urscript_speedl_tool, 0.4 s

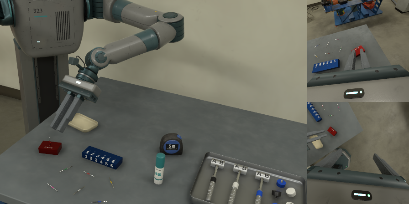R -490 410 831, 0 100 0, -87 0 -50, 128. L -254 611 916, -39 64 -66, -86 0 50, 18. Camera 680, 4 48 88, 100 -7 0

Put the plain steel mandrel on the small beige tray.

speedl(in_tool([0.001, 0.001, 0.000, 0.00, 0.00, 0.00]), a=5) # right
rq_move(0) # right
speedl(in_tool([0.000, 0.000, 0.057, 0.00, 0.00, 0.00]), a=5) # left
rq_move(219) # left
